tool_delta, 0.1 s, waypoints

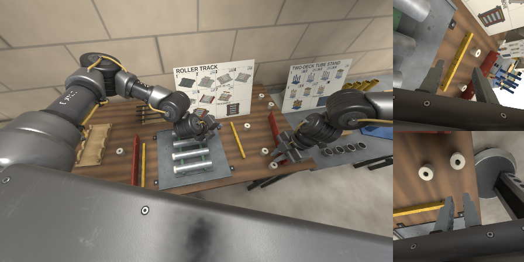R 328 544 222, -17 99 -3, 19 0 -98, 16. L 88 534 351, 57 72 40, 64 -69 34, 48. Base. Head 10 57. Camera 666, 0 84 54, 100 0 0

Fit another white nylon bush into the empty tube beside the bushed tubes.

R500500500500500500500 L494544542500508534500 B500500500 E498498
